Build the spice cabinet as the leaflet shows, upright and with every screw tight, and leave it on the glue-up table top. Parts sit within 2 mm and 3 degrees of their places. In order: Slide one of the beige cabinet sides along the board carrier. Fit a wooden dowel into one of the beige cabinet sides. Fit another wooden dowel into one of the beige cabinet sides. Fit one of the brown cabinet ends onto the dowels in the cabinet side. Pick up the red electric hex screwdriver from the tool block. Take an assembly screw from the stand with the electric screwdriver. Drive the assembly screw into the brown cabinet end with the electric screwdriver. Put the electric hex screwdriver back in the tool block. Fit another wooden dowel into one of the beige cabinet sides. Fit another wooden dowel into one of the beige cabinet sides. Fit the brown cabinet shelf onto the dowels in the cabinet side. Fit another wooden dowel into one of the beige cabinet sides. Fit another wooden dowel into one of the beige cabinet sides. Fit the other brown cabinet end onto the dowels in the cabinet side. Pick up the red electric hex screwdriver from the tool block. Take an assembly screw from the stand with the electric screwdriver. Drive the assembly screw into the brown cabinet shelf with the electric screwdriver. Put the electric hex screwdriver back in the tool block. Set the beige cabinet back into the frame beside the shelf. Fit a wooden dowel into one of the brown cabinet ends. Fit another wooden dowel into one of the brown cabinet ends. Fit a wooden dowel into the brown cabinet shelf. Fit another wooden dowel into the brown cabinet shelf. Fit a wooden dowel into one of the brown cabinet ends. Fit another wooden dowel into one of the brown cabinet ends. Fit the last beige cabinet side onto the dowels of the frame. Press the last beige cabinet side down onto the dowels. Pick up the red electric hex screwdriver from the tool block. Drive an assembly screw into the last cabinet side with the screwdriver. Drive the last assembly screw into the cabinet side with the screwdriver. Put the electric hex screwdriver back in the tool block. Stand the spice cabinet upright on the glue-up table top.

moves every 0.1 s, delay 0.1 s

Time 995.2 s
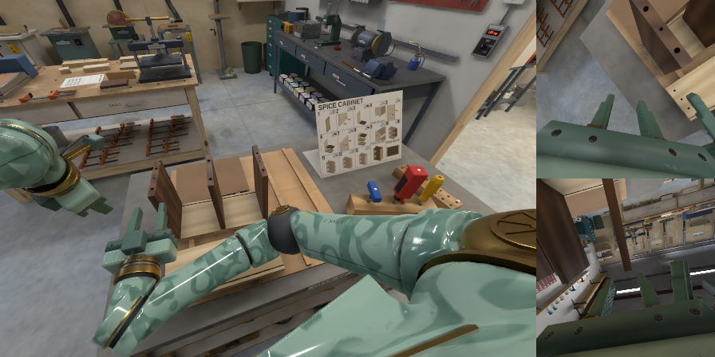C545 R434591321474501597403500474040e511590305 L404592325481592534577535447040e381546243 E470545

R500481500e506488491 L500480500e502481499
R500480500e506487491 L500480500e502481499
R500481499e506488490 L500481499e502481499
R501482499e507490488 L500481499e502481499
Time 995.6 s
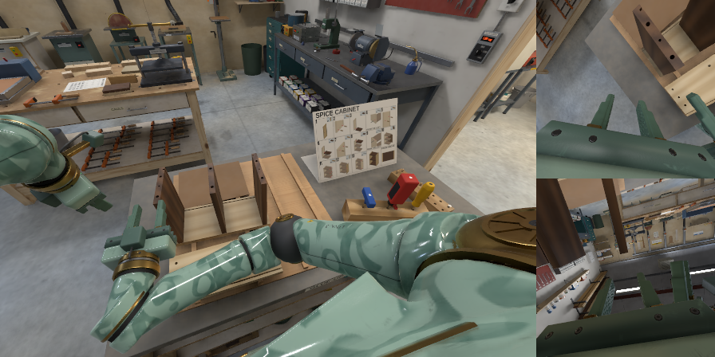C545 R433591322475501597403500475040e513593302 L403592326481592534577535447040e381546244 E470545

R500485500e507491486 L500485500e502483499
R500491500e507497485 L501492500e502490500
R500498499e505503490 Le501498500
Re503504496
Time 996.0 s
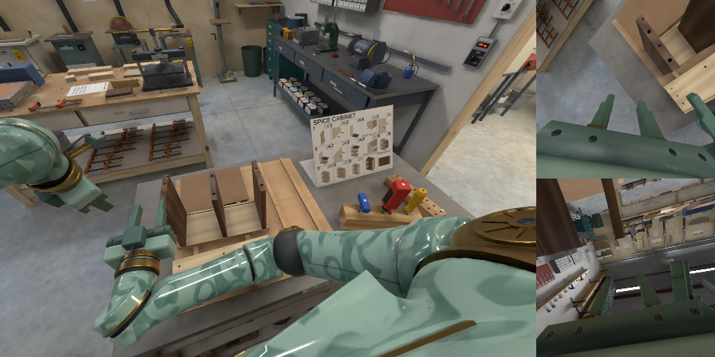C545 R433593324475501597403500475040e515599296 L402595327481592533577535447040e381548244 E470545

hold
hold
hold
B500497494
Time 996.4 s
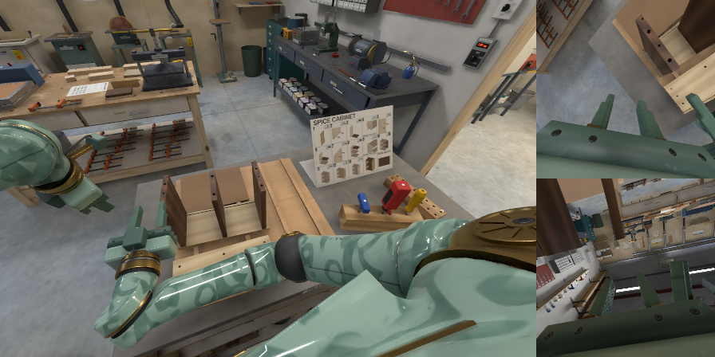C545 R433593323475501597403500474040e515599296 L403595327481592533577535447040e381547244 E470545

L500499500 B500489482
B499479466
B498470451
R505499502500499500500 B497462439
